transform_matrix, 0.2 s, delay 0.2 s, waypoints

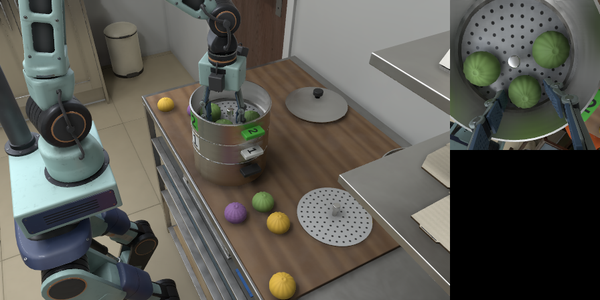R 392 -60 193, 0 0 -100, 71 -70 0, 68. Base. Camera 71 -755 789, 32 68 -67, 90 -43 -1
matrix: 0.702 0.712 -0.004 0.392 0.712 -0.702 0.001 -0.060 -0.002 -0.004 -1.000 0.193; gripper: 0.068
base: 0.000 0.000 0.000

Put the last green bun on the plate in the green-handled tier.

matrix: 0.703 0.711 0.000 0.394 0.711 -0.703 -0.004 -0.061 -0.003 0.003 -1.000 0.229
